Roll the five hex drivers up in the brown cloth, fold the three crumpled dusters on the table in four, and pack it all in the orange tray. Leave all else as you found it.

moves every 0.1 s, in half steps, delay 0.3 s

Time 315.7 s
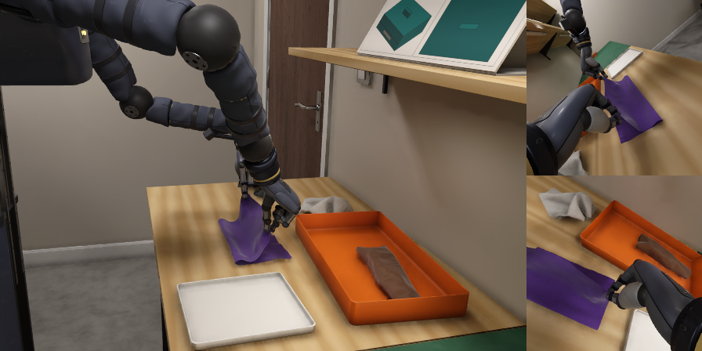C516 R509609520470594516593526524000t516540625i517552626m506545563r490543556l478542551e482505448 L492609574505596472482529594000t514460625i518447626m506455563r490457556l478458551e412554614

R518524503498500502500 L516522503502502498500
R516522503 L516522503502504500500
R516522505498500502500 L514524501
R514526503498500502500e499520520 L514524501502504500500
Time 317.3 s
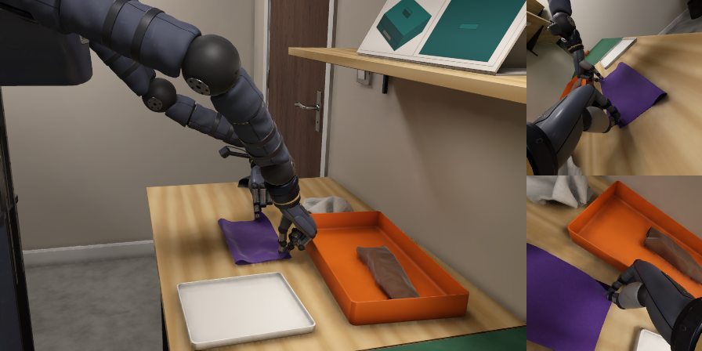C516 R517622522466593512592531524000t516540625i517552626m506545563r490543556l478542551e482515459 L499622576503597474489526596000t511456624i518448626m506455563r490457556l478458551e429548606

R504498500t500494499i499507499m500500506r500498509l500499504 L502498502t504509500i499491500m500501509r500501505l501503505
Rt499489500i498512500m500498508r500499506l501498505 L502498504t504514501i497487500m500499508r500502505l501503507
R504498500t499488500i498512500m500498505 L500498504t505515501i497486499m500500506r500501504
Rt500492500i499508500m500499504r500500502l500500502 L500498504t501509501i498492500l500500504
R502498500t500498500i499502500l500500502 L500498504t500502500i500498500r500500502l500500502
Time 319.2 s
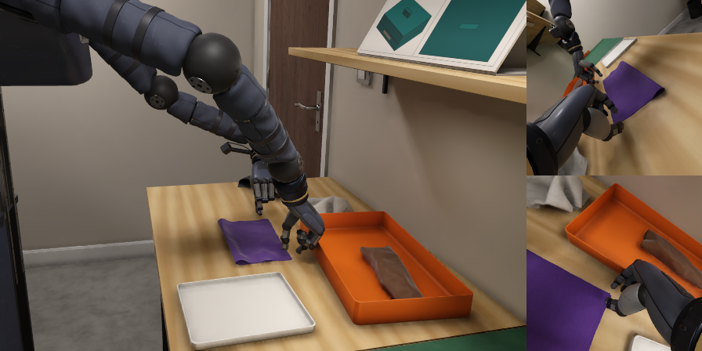C516 R522620521467593512592530525009t515529624i515564626m507543574r490540566l479539559e482514459 L500619582503597475487525596010t515471624i515435625m506456574r490460566l478461560e429547609

R496470496499488490500e505474484 L489470509502484500500
R496470496499488490500 L491470509502486500500
R496470498499488492500 L493470510502486500500
R496472498499490492500 L493472510502486502500
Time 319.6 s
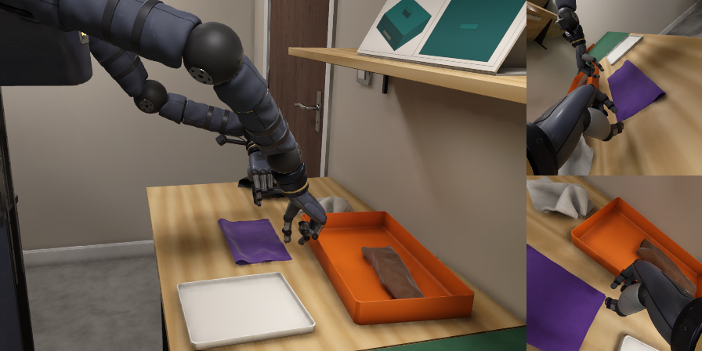C516 R522613520472596509591524533010t515529624i515564626m506544575r490540566l479539559e483509455 L498613584505597478477523595010t515471624i515435625m506456574r490460566l478461560e419551615

R498478496500492494500 L493480508502490502500
R498486498500494496500 L496486506502494500500
hold
hold
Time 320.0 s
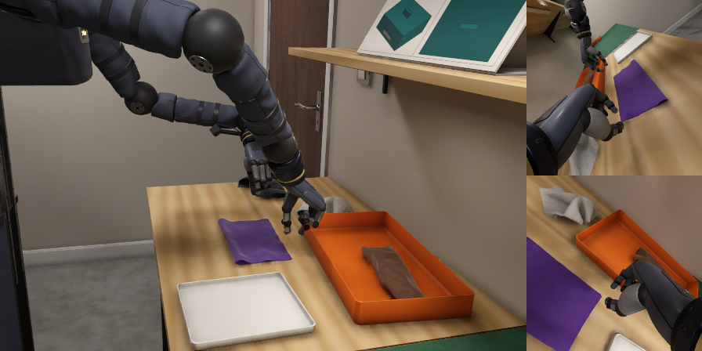C516 R521608520477597506590518540010t515529624i515564626m506544575r490540566l479539559e483505451 L497608586506598480468521593010t515471624i515435625m506456574r490460566l478461560e413552618

hold
R498500502500498500500t500494500i500506500
R496500504500494498500
R493500508500490498500
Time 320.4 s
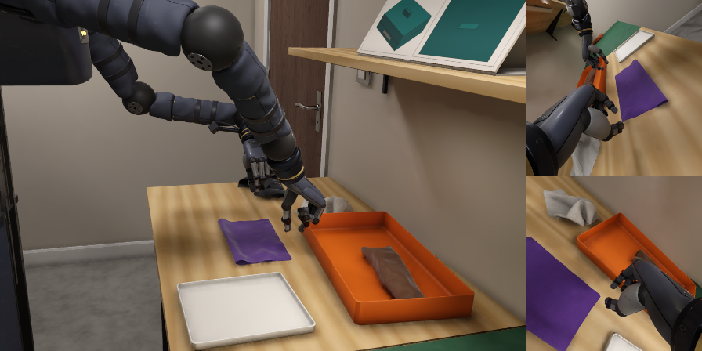C516 R521607519478597506590518541010t515529624i515564626m506544575r490540566l479539559e483504450 L497607587506598481467521592010t515471624i515435625m506456574r490460566l478461560e412552619

R489500509500486498500
R487500513500482498500
R485500517500476496500
R483500521500472496500
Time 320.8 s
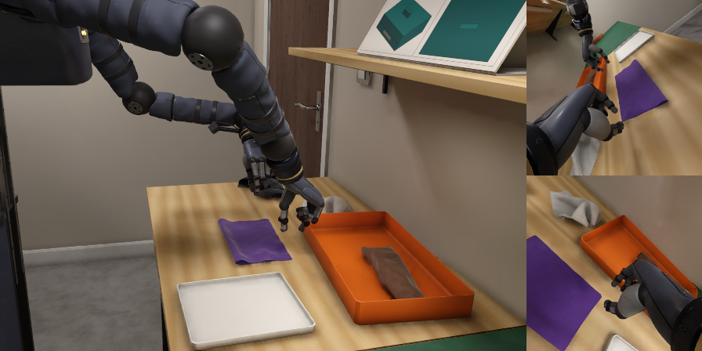C516 R520607521479598504587516547018t515523624i515570626m506544575r490540566l479539559e483504451 L497607587506598480468521592010t515471624i515435625m506456574r490460566l478461560e412552619

R481500521502470496500e502502506
R478500523502468494500e498510500
R479502521500468494500e498510502
R478500523500468494500e500506506
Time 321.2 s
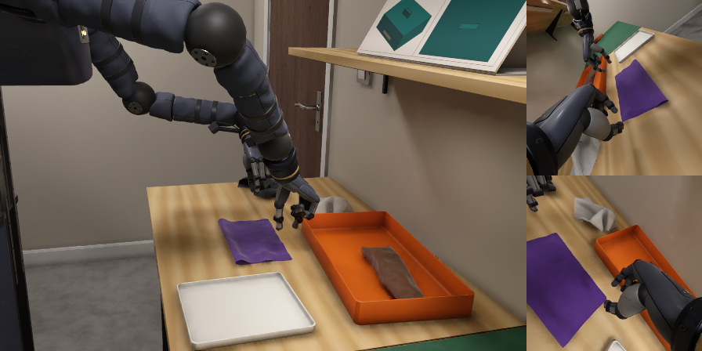C516 R516607525481598501576514563018t515523624i515570626m506544575r490540566l479539559e484504453 L497607587506598480468521592010t515471624i515435625m506456574r490460566l478461560e412552619

R478500525500468496500e501504510
R478500525500468496500e501504510
R480500523502468494500e501508510
R478500523502468494500e499508508
